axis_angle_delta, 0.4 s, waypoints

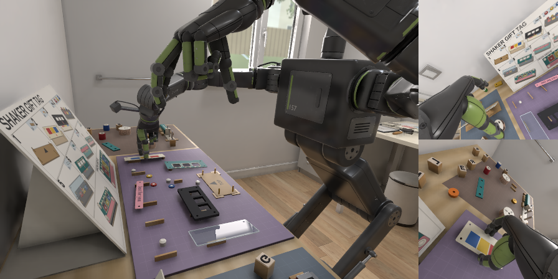R 556 -247 26, 0 16 -99, -1 -99 -16, 48, tips 15 15 124, 24 77 125, 6 80 125, -10 40 65, -21 39 59. L 548 229 294, 0 0 -100, -100 0 0, 96, tips 15 12 123, 23 -106 124, 6 -106 125, -10 -40 66, -21 -39 60. Base. Camera 683 568 345, -40 -86 -31, -91 40 5

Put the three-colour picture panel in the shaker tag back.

right position: 0.0 0.0 0.1; rotation: -0.09 0.99 0.13 0.1; gripper: 2.9; thumb: 0.0 0.8 -0.1; index: 0.0 -0.4 0.0; middle: 0.0 -0.6 0.0; ring: 0.0 0.0 -0.3; little: 0.1 0.1 -0.4
left position: 0.0 0.0 0.0; thumb: 0.0 0.0 0.0; index: -0.1 0.0 0.0; middle: 0.0 0.0 0.0; ring: 0.0 0.0 -0.1; little: 0.0 0.0 0.0
base: 0.0 0.0 0.0
